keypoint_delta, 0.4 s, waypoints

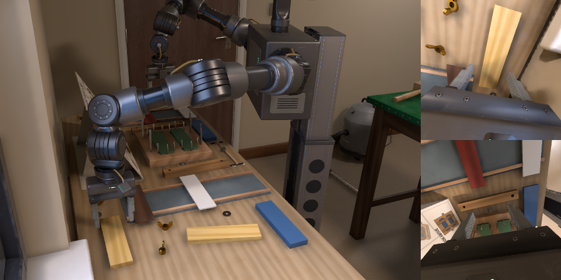R -190 511 1539, 0 100 0, 93 0 37, 74. L -231 606 824, 0 100 0, -93 0 -37, 74. Base. Camera 661, 1 42 91, 100 -2 0

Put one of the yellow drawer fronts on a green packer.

R499500500501501500501500500 L491533509500500500500499499 B500500500
